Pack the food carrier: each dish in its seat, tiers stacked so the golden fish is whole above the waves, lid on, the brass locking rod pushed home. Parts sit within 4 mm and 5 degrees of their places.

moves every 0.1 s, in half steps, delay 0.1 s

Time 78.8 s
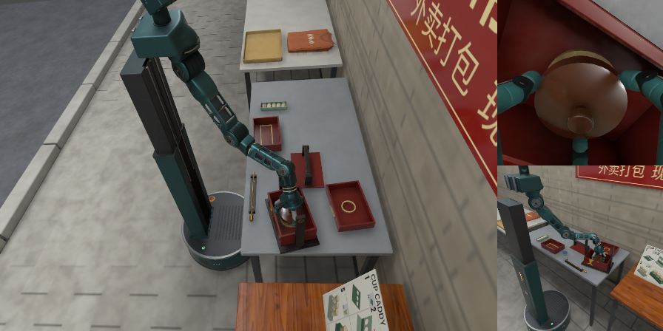C549 R511813442501600500480500598090t500447652i547527652m455526652e456736497

R500508500i449477479m550479479
R500508500i449477479m550479479
Ri449477479m550479479
Ri450478480m550480480
Ri449477480m550480480
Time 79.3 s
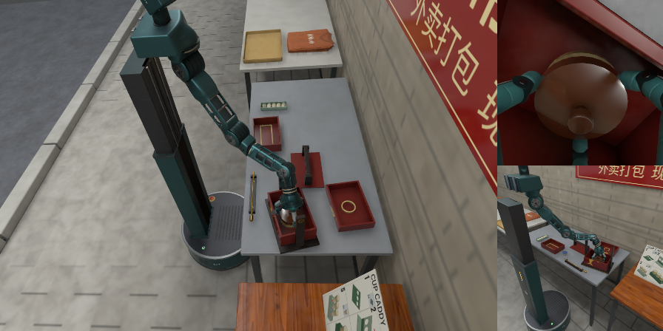C549 R511815442501600500480500598090t500447652i547527652m455526652e457736496

Ri449477480m550480480
R498504501t500527495i456478485m544481484
R498502501t500511499i480491497m520492497
Rt500499500i500500501m500500501
Rt500499500i501501500m499500500
Rt500499500i501501500m499501500
Rt500498500i501501500m499501500
R500500500t500496500i503502500m497502500
R500486500t500495500i504502500m495503500
R500466500i503501500m496502500
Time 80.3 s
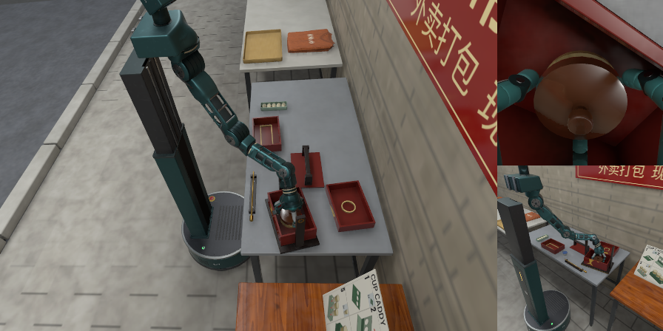C549 R511815442501600500480500598098t500443652i550529652m451528653e457736496

R501446502t500499500i501500500m498501500
R502428503499498498500
R520424518496488493500
R544430540489474488500
R565450564487466485500
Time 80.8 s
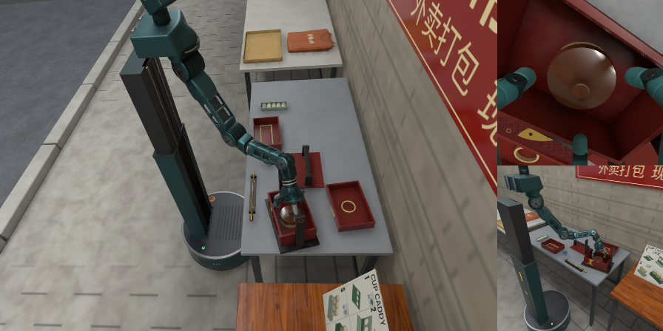C549 R513800443504600498476503597104t500440652i553530652m448530653e453739500

R581472580489464483500
R587486589491464487500
R583494594494464492500
R564498604498464494500
R537500615498466494500
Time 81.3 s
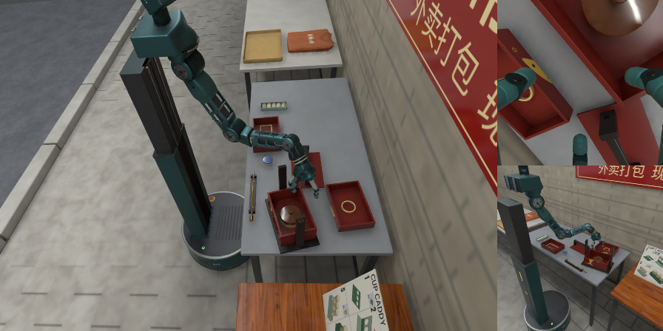C549 R533793464517598492448516584104t500440652i553530652m448530653e454742510

R504504620499470496500
R482508619502472499500
R469510608501476502500
R468512599502478503500
R471512585503480505500
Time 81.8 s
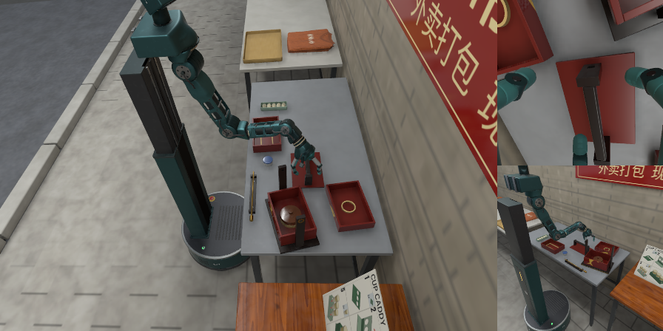C549 R535794495521598496427518566104t500440652i553530652m448530653e446747521

R474512576502482506500
R478512563502486506500
R481510554503488505500
R489504534
hold
